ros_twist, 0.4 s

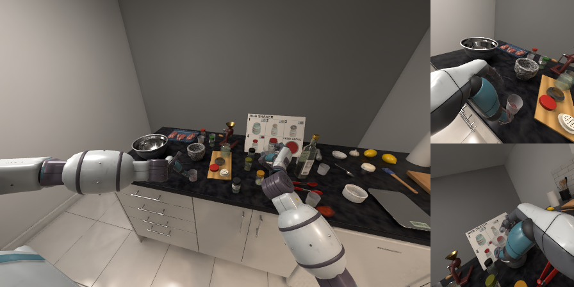R 804 -3 1149, 80 49 -34, 59 -70 40, 46, tips 21 24 153, 30 90 155, 6 91 155. L 640 425 1019, 54 -30 -79, -49 -87 -1, 84, tips 21 -6 153, 30 -110 155, 5 -111 155. Base. Camera 135 33 1555, 80 31 -51, 37 -93 0

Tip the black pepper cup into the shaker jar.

right_twist: {linear: {x: 0.178, y: 0.204, z: 0.001}, angular: {x: -0.30, y: -0.07, z: 0.07}}
right_gripper: {position: 0.043}
right_thumb: {thumb_x: 0.000, thumb_y: 0.000, thumb_z: 0.000}
right_index: {index_x: 0.000, index_y: 0.000, index_z: 0.000}
right_middle: {middle_x: 0.000, middle_y: 0.000, middle_z: 0.000}
left_twist: {linear: {x: 0.000, y: 0.000, z: 0.000}, angular: {x: 0.00, y: 0.00, z: 0.00}}
left_gripper: {position: 0.084}
left_thumb: {thumb_x: 0.000, thumb_y: 0.000, thumb_z: 0.000}
left_index: {index_x: 0.000, index_y: 0.000, index_z: 0.000}
left_middle: {middle_x: 0.000, middle_y: 0.000, middle_z: 0.000}
cmd_vel: {linear: {x: 0.000, y: 0.000}, angular: {z: 0.000}}
